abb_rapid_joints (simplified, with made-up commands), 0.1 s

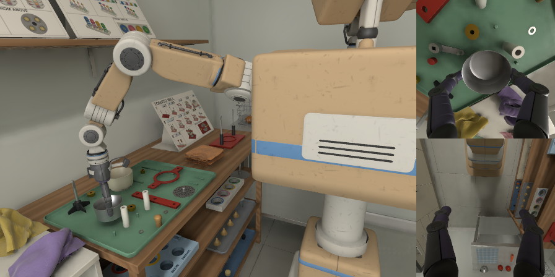R joints 141 -10 -100 90 -68 49 106, 282 14 329, 0 0 -100, 0 100 0, 126, tips 0 -74 146, 0 74 147. L joints 56 135 -135 84 -20 29 105, -193 660 70, -1 0 -100, -55 -83 1, 79, tips 0 50 146, 0 -45 146. Torso joints 543. Base. Camera -661 25 518, 83 46 -33, 47 -88 -5
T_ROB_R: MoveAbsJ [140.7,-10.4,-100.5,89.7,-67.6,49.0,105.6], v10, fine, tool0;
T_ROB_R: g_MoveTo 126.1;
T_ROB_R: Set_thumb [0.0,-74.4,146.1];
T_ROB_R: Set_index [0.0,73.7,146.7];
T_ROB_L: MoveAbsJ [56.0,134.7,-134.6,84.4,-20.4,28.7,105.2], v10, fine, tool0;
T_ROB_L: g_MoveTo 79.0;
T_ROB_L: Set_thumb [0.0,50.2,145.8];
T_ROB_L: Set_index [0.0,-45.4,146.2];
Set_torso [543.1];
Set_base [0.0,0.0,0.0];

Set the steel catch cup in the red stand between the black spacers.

T_ROB_R: MoveAbsJ [140.7,-10.5,-100.5,89.6,-67.5,49.1,105.6], v10, fine, tool0;
T_ROB_R: Set_index [0.0,73.6,146.8];
T_ROB_L: MoveAbsJ [49.2,132.7,-125.5,84.9,-22.8,31.5,109.0], v400, fine, tool0;
T_ROB_L: g_MoveTo 64.0;
T_ROB_L: Set_thumb [0.0,34.0,144.9];
T_ROB_L: Set_index [0.0,-22.5,143.2];
Set_base [-0.1,-0.1,0.0];
